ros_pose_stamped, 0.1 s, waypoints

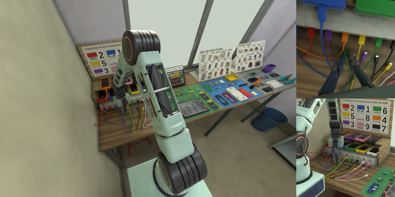R 527 127 22, 7 3 -100, 41 -91 0, 15. Base. Camera -5 109 708, 64 -22 -74, -32 -95 0
pose: {position: {x: 0.5272, y: 0.1268, z: 0.0217}, orientation: {x: -0.978, y: -0.207, z: -0.036, w: 0.007}}
gripper: {position: 0.0150}
base: {forward: 0.0000, left: 0.0000, turn_left: 0.000}

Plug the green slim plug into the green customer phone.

pose: {position: {x: 0.5272, y: 0.1271, z: 0.0217}, orientation: {x: -0.979, y: -0.202, z: -0.037, w: 0.007}}
base: {forward: 0.0003, left: 0.0000, turn_left: 0.000}
